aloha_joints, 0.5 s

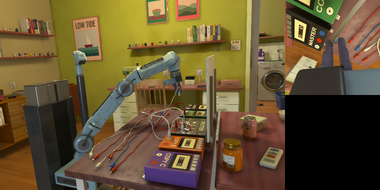R joints -31 37 -6 34 -50 125 35, 595 259 165, 21 -7 -98, -79 -60 -12, 11. Torso joints 174. Base. Camera 853 -972 392, -37 91 -19, 93 36 -7
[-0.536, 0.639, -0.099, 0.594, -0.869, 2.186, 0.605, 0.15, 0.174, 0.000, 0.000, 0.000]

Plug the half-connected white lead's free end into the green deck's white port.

[-0.596, 0.652, -0.145, 0.744, -0.990, 1.893, 0.623, 0.00, 0.174, 0.000, 0.000, 0.000]
